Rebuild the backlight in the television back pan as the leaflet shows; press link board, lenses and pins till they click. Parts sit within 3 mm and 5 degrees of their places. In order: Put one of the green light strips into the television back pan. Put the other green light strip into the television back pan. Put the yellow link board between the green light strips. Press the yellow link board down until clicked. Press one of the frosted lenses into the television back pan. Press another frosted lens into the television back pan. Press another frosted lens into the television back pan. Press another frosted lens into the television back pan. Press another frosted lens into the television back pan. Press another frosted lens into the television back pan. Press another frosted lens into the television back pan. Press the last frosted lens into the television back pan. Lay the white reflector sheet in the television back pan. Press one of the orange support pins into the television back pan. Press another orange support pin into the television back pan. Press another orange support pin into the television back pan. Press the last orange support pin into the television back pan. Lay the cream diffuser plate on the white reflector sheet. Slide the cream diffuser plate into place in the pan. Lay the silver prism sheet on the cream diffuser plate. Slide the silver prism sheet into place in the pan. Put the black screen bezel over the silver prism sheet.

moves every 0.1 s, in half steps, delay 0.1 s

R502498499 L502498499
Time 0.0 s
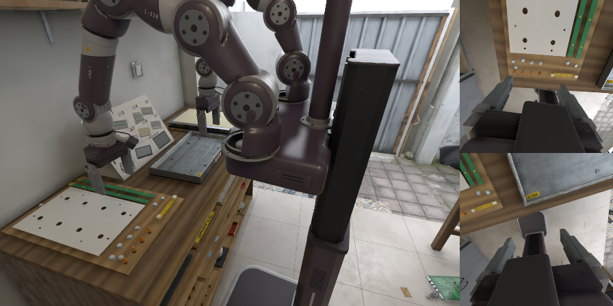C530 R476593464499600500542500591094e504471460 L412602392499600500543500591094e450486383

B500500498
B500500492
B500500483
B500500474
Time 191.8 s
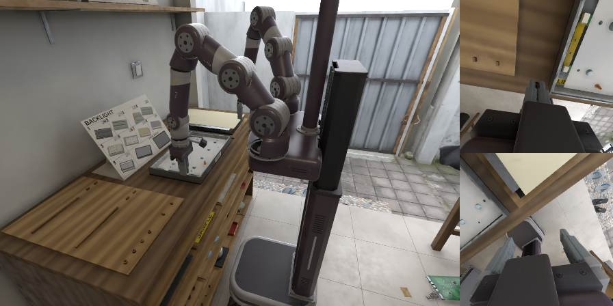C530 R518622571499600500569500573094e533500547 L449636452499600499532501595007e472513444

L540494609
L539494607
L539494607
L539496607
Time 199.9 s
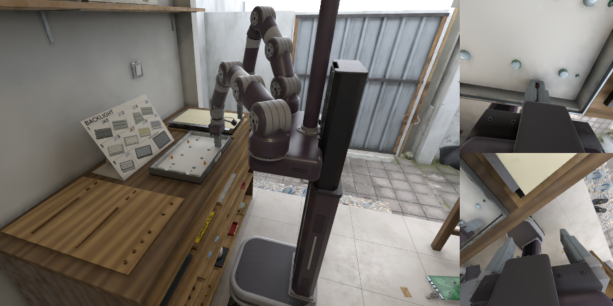C530 R518621571499600500569501573094e533500547 L479651539499600501531500595007e498546491

L501510496
L501512496
L501514496498500501500
hold
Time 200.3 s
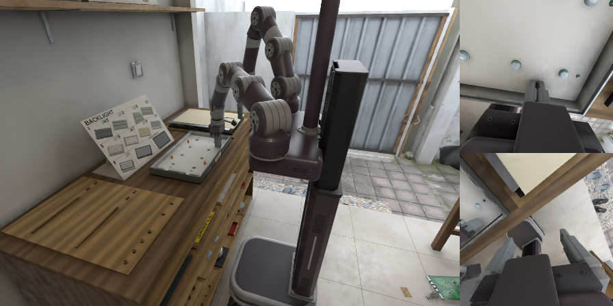C530 R519621571499600500568501573094e533500547 L479651539499600501531500595007e498546491

L501516496
L502516493500500500500
L502516493498500501500
L500500500499500498500
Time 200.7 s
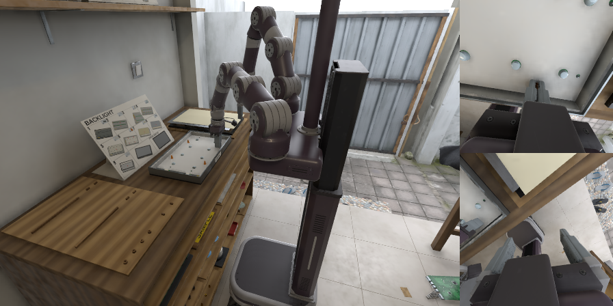C530 R519621571499600500569501573094e533500547 L479651539498600500531501595007e499546491

L500500500499500498500
hold
hold
hold
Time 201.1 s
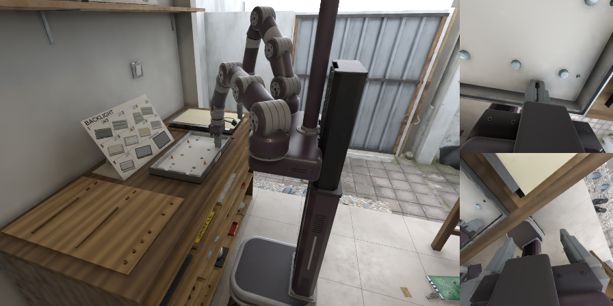C530 R518622571499600500569501573094e533500547 L479651539498600500531501595007e499546491

L500506500
L500510500
L500512500
hold
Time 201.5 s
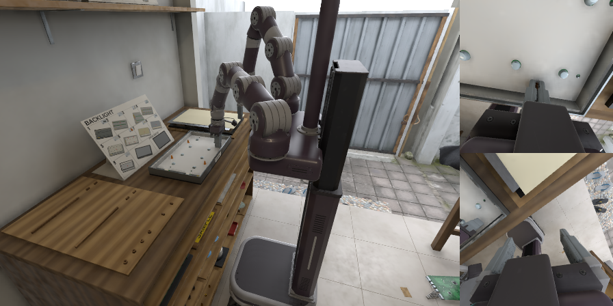C530 R518621571499600500568500573094e533500547 L479651539498600500531501595007e499547491

hold
R499500509508506504500 L500508500
R500500517513512508500 L500504500500500500515
R498500524522516514500
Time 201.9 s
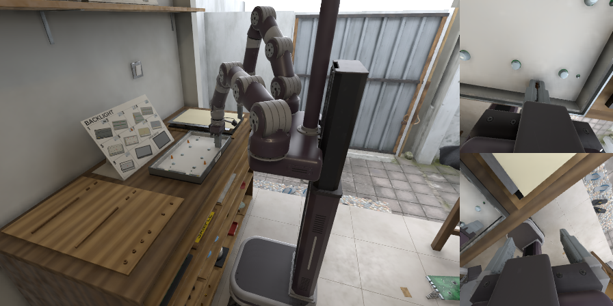C530 R518622572498600503571499571094e533500547 L479651539498600500531501595006e499547491

R499498528527518516500 L499498498
R502498529527522516500 L498474494502500499500
R502498531526522519500 L497448492502500499504
R500498532526522521500 L494424483501500502500
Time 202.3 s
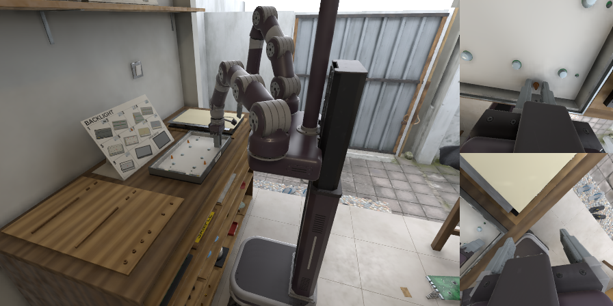C530 R518622579489597521580496560094e535499546 L479648539498600500531501595026e499545491

R500498532524522521463 L489412468501500504505
R502498529522522522500 L482414449501500504500
R501500527519522523460 L475422435501500504507
R500502525515522524500 L469434424500500506500
